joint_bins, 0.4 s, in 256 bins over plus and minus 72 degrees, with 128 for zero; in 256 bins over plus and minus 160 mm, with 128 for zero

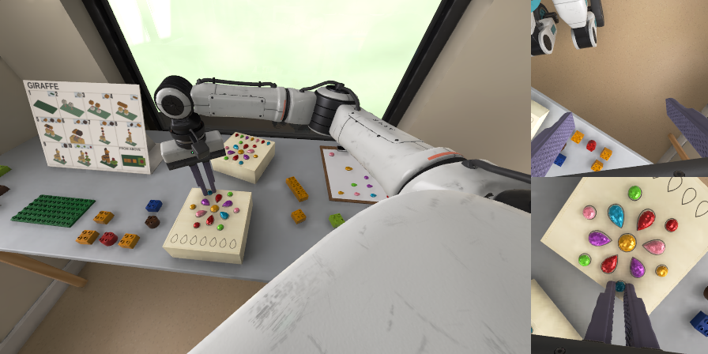R joints 85 28 -80 89 85 -97 74, 496 -118 78, 1 0 -100, 22 98 0, 13. L joints 132 61 -94 111 -58 113 -125, 344 290 299, 0 0 -100, 0 100 0, 128. Torso joints 238. Base. Head -37 46. Camera 134 -49 468, 55 -42 -72, -61 -80 0

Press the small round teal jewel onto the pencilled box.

128 128 128 128 128 128 128 56 128 128 128 128 128 128 128 255 128 128 128 128 128 128
